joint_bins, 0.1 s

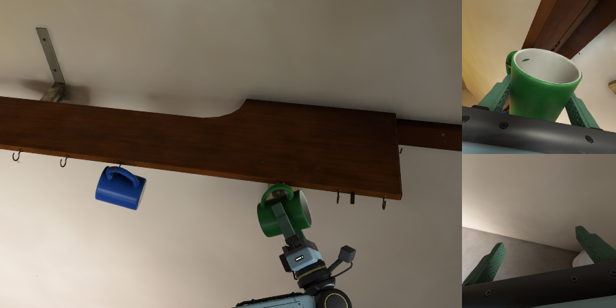R joints 16 48 -9 135 -132 79 19, 444 -249 1263, 69 30 -66, 41 -91 1, 110. L joints 148 47 -126 126 -162 100 37, 477 316 1669, 78 52 34, 52 -24 -82, 76. Torso joints 543. Camera -138 274 2421, 71 17 -69, 21 -98 -4

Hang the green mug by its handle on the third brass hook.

127 128 128 128 127 127 128 255 128 128 125 130 125 129 132 154 129
